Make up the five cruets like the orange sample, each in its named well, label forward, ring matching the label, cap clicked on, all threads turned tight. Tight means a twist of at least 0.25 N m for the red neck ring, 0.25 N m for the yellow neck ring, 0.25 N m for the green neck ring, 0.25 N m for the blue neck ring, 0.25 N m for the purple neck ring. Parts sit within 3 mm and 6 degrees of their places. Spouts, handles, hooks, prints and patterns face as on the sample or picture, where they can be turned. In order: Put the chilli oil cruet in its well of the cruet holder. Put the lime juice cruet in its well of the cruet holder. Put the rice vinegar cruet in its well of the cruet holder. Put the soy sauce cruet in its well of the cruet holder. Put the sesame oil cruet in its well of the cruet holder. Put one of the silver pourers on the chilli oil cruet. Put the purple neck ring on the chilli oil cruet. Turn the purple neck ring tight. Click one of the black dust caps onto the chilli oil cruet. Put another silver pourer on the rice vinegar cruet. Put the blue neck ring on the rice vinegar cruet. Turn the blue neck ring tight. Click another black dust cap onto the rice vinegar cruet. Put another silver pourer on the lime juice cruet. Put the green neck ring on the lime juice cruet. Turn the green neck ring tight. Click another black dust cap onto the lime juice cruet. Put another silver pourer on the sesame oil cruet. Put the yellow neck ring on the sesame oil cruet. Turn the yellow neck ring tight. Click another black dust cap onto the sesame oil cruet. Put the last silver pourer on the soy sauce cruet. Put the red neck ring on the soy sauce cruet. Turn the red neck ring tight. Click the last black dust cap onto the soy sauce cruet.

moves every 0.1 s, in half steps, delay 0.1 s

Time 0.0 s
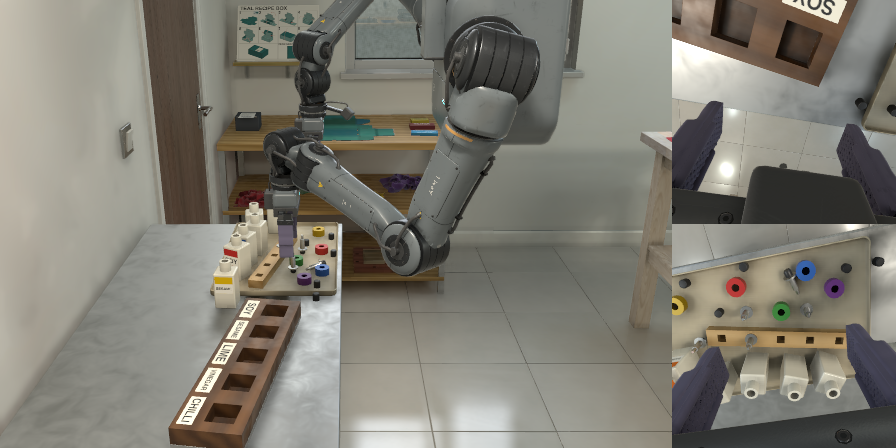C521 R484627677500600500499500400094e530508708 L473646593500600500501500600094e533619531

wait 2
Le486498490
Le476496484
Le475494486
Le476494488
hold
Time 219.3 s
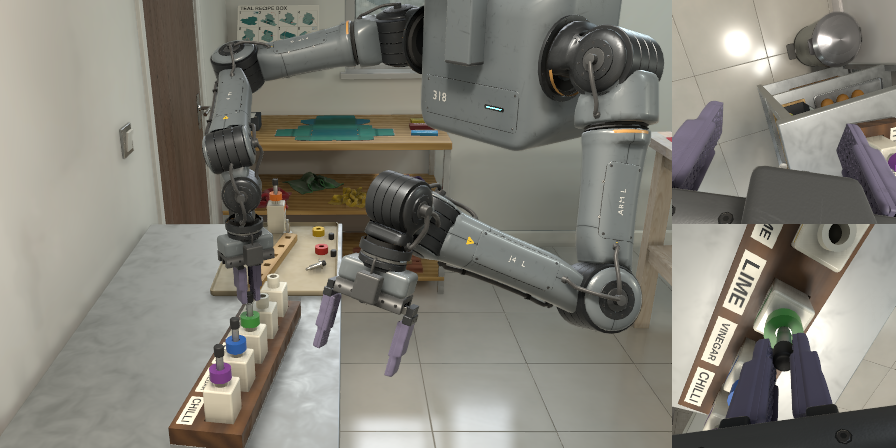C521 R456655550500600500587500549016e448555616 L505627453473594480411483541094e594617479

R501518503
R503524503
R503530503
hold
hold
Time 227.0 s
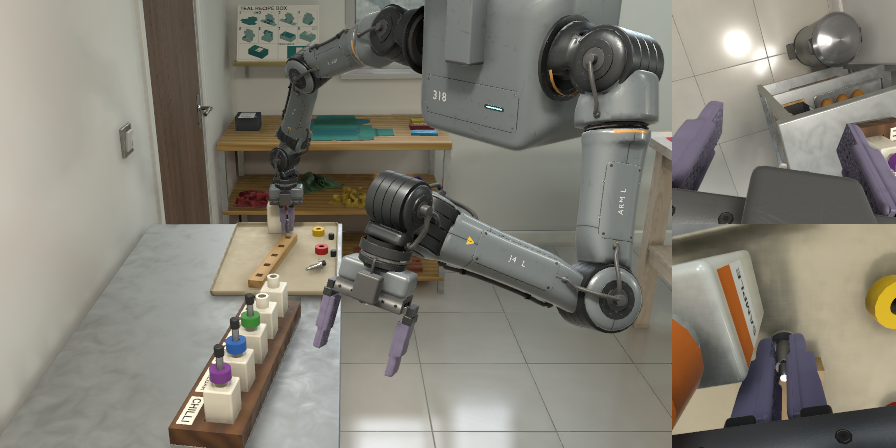C521 R461690729500600500600500499011e483565678 L505627452473594480411483541094e594617479

R498446485500488500500e504408528
R502442461498480499500e517396533
R500452427498474499500e528406530
R499464403501468498500e525424520 Le501500503
R498474393501466498500
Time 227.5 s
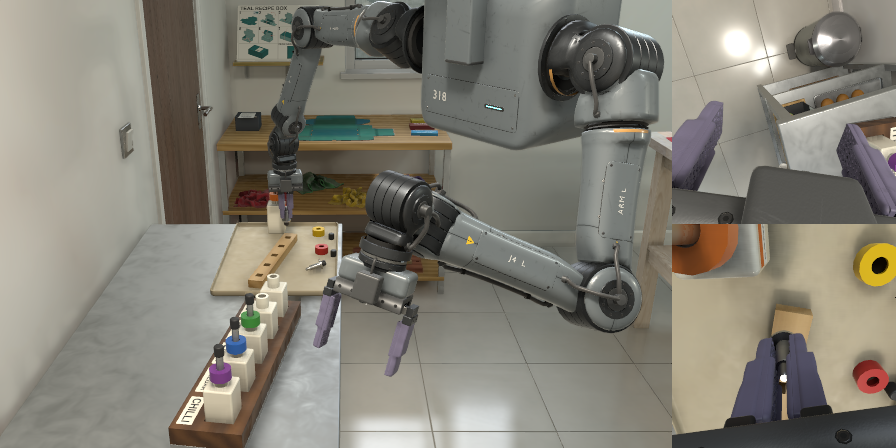C521 R461676717499600500599501516011e486542685 L505627453473594480411483541094e594617479

R500478393499464497500
R499480395498464499500
R498482397498464499500
R498482397500464500500
R498482399500464500500
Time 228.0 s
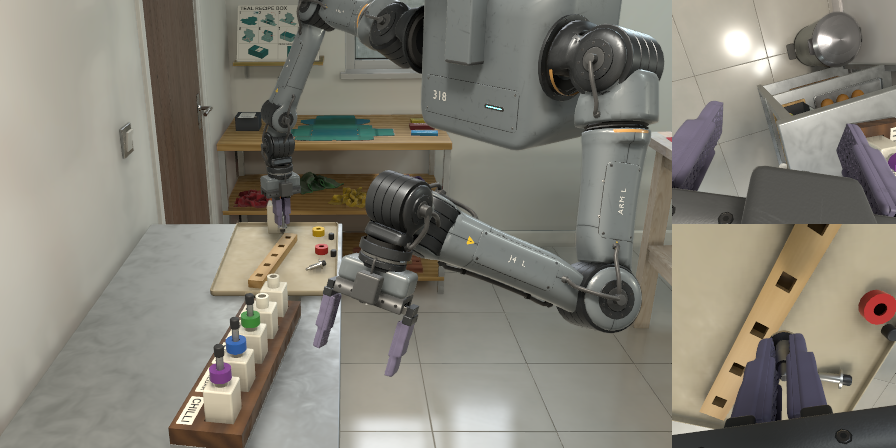C521 R461670688500600500587500549011e490530687 L505627453473594480411483541094e594617479

R499484401498464499500
R499484403498464499500
R499482403500464500500
R499482403500464500500
R498484405501464498500
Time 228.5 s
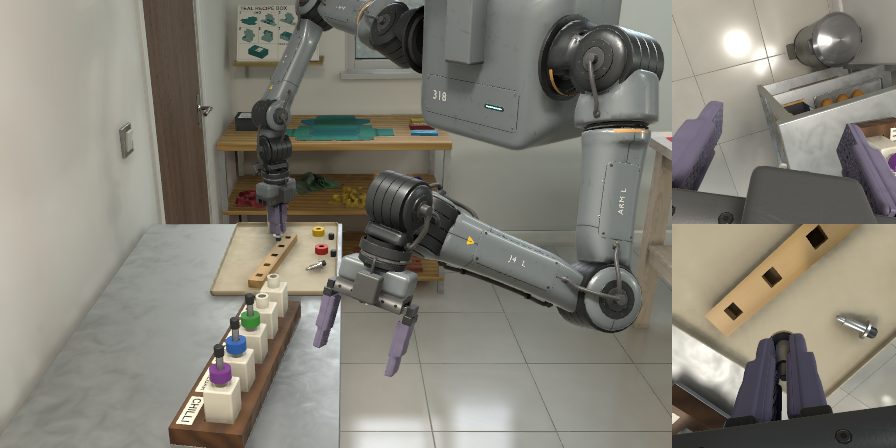C521 R460664660500600500564500577011e489530686 L505627453473594480411483541094e594617479

R500484404501464498500
R499482403500464500500
R499482403500464500500
R499484403500464500500
R497484401498464499500
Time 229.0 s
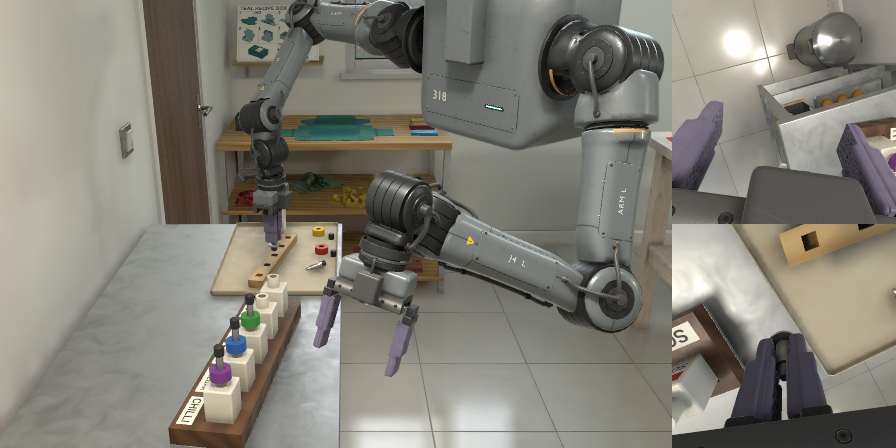C521 R460660633500600501534499594011e483537683 L505627453473594480411483541094e594617479

R498482399500464500500
R500482398500464500500
R499482395500464500500e450556445
R497480394500466500500e446552431
R497480394500466500500e447550421
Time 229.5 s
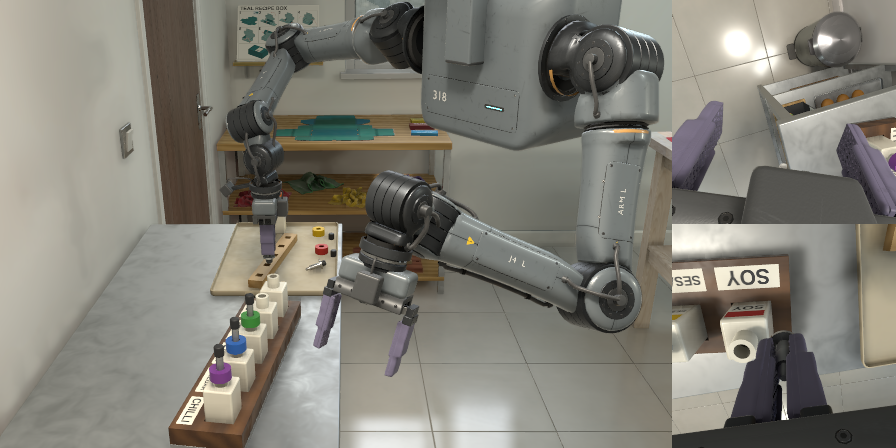C521 R460654604500600500499500600011e472553672 L505627453473594480411483541094e594617479

R499484395501466498500e447540414
R499490395500470500500e445524406
R499498403500474500500e449506407
R499512430500480500500e464498426
R500524460500488500500e480498456
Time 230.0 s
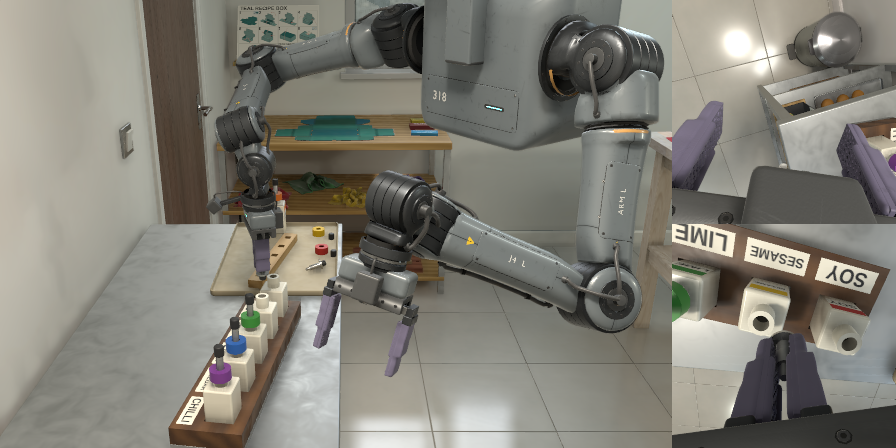C521 R459652576500600501470499595011e457561647 L505627452473594480411483541094e594617479

R501518484e492500479
R501506496
hold
hold
R498508499
